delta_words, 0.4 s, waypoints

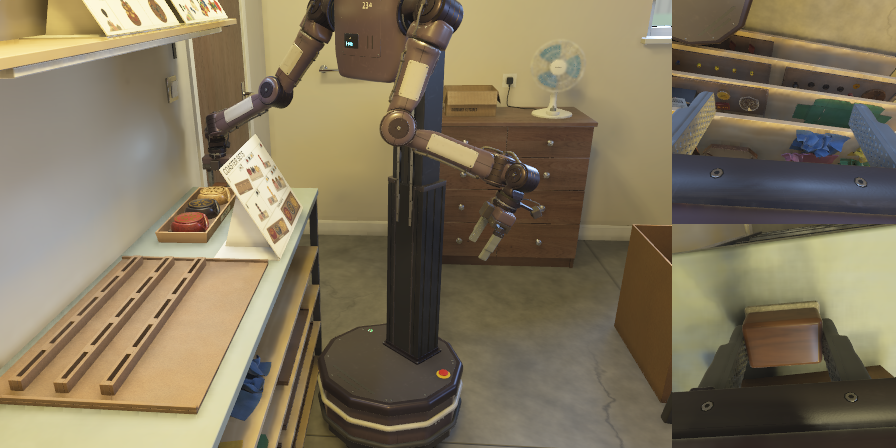R -450 673 2099, 0 100 0, 99 0 -13, 55. L 364 625 1400, -46 89 0, -1 0 -100, 110. Base. Camera 696, -1 37 93, 100 2 0

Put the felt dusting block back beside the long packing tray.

R down 1 tipaway 0 open 24 L right 0 B500500500
